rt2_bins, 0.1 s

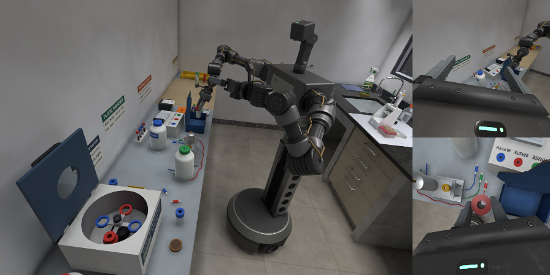R 511 -353 278, 43 2 -90, 7 -100 1, 41. L 548 158 643, 41 -91 -7, -87 -37 -32, 110. Base. Camera 857 983 940, -25 -79 -56, -96 25 7

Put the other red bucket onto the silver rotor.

0 128 128 128 128 128 128 183 128 128 128 128 128 128 0 129 128 129
